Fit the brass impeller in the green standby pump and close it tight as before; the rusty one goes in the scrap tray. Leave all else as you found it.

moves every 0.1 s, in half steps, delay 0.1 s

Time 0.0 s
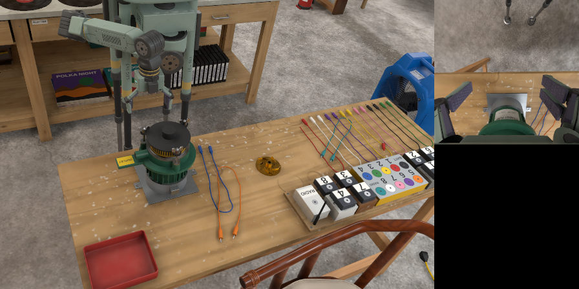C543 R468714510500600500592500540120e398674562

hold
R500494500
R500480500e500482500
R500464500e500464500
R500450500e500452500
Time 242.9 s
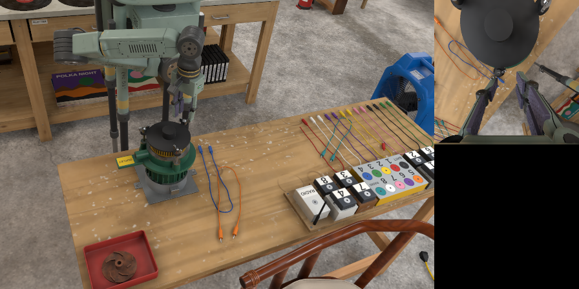C543 R499694483499600500415499552037e414658500

R472502455499492498500
R458500473498492501500e472512528
R450500498498490501500e467498549
R457498523498490501500e468500551
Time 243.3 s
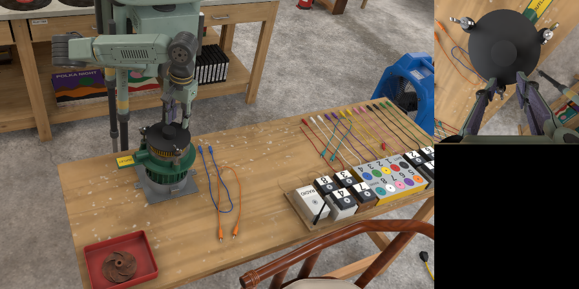C543 R492694478500600500412500547038e409660505

R469500537500490500500
R491500544500492500500
R515500544501492502500
R534500532501490502500
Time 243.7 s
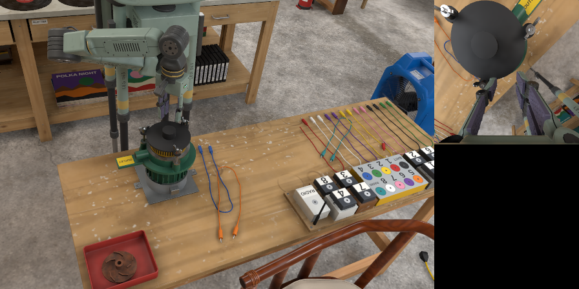C543 R489694486500600499409500541038e406661510

R544500513500490500500
R547500488502490499500
R541500472502490499500
R522500455500490500500
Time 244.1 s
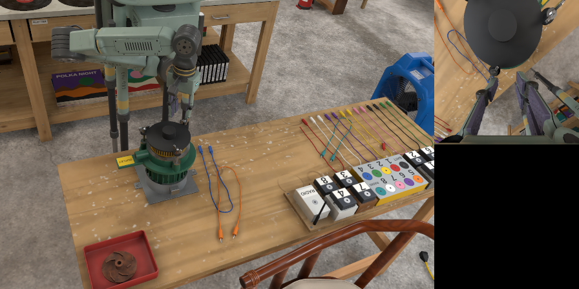C543 R496694486500600500406499535037e410658505

R501502452499484498500
R497502471499446498500e504520481
R507504495499402498470e507520478
R509502507498378501500e506512483
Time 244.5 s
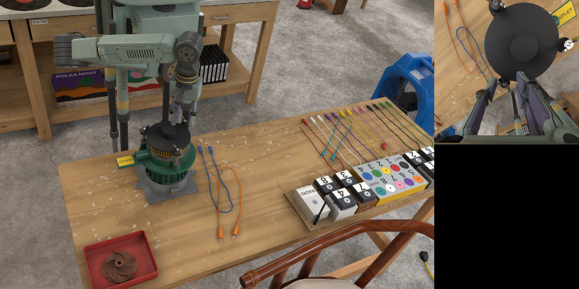C543 R498695479500600500400500509038e414660499

R504500505498384501500e504504494
R500500500500424500500
R500500500e500500500
hold
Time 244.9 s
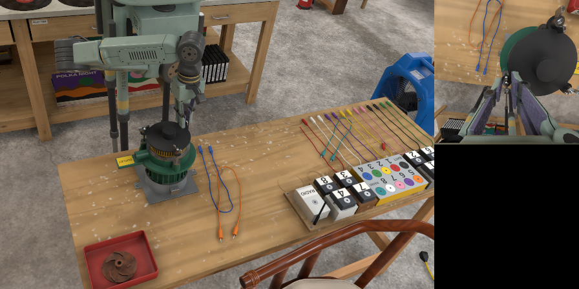C543 R499695480500600500416500445013e415662497

R498500501500500500500
hold
hold
R500500500500538500500
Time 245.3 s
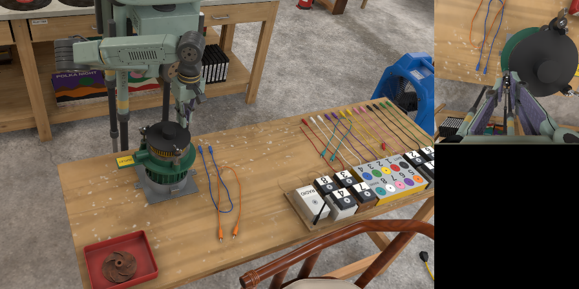C543 R499695480500600500417500445012e415661497

R500500500500576500500
R498500501500596500500e497462531
R498500501501596502500e498478518
R498500501501596502500e500490506
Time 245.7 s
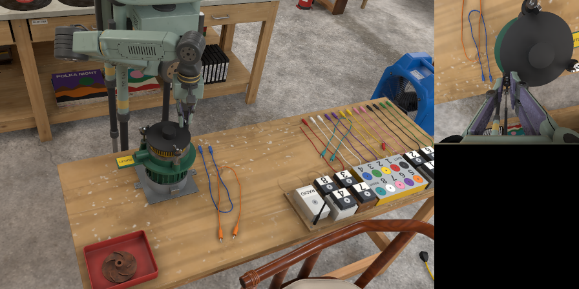C543 R499695480501600500400501492012e414655502

R498500501501596502500e501494504
R498500501501598502500e502500499
R498500501501594502500e500498500
R498500501500584500500e499502498
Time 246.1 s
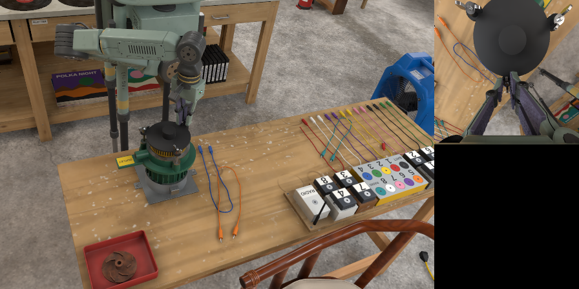C543 R499695480500600500422500563012e414654503

R498500501500570500500e500502500
R498498501500544500504
hold
hold
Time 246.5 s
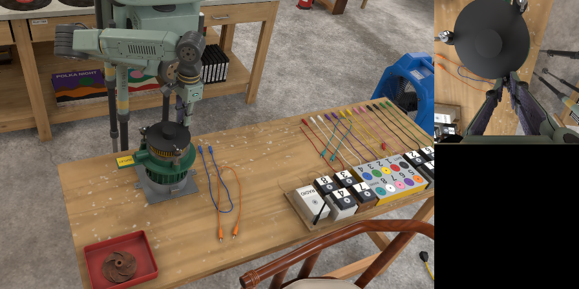C543 R499695480500600500446501584012e414654503

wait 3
R498498501501502502526
hold
hold
R500500500
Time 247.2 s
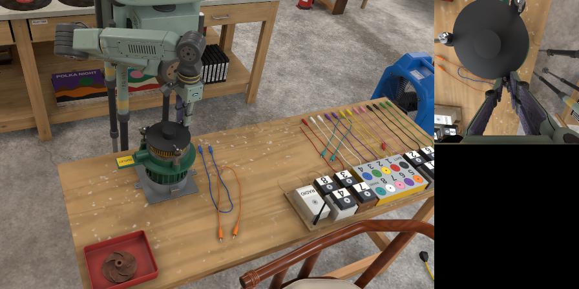C543 R499695480500600500447500585016e414653503

hold
hold
hold
hold
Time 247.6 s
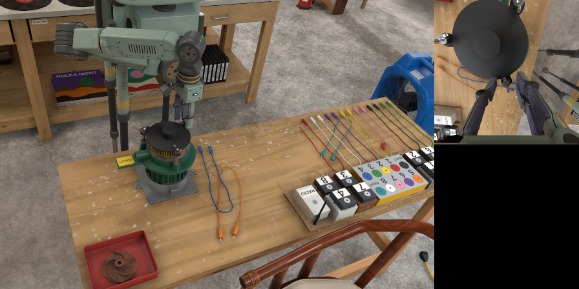C543 R499695480500600500447500585038e414653503

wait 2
R500470500e505500492
R504440500500500500532e514492486
R519418504e529484474
R538418509e545472468
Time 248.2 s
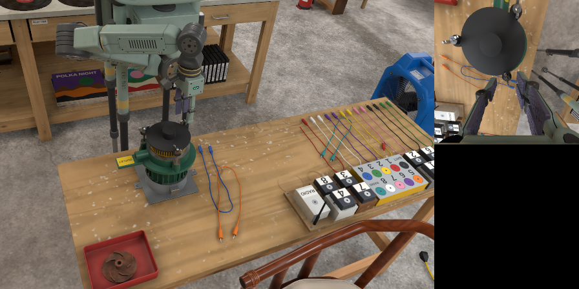C543 R500685480500600500447500585043e417652501

R565436514e563466457
R586458518e574456459
R586480518
R574492515
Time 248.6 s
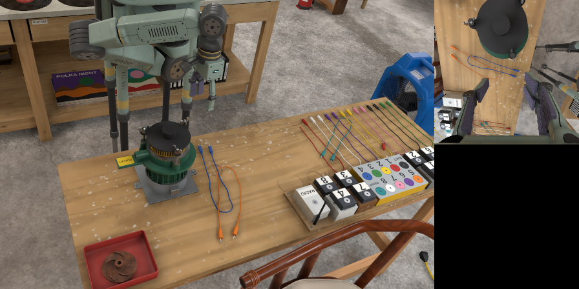C543 R515675483499600500447500585070e431643493

R542498510
R517500504
hold
hold
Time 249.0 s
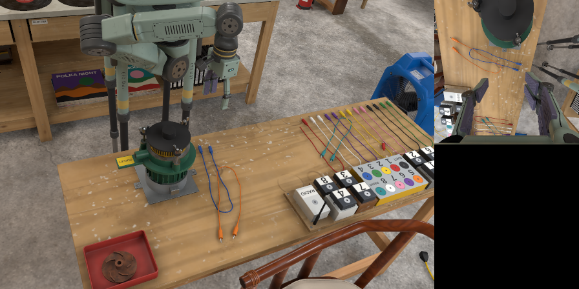C543 R521675485499600500447500585070e435640492

hold
hold
hold
hold
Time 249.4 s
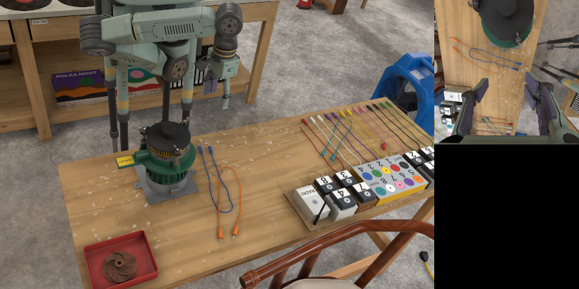C543 R521675485500600500447500585070e435641492

hold
hold
hold
hold
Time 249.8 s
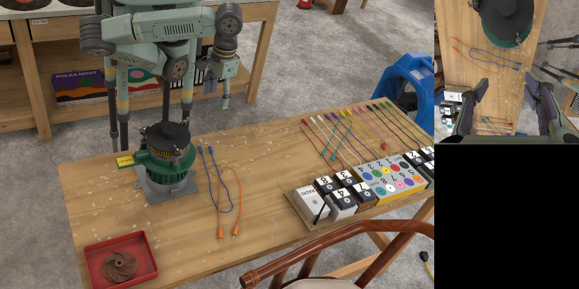C543 R521675485500600500447500585070e435641492

done
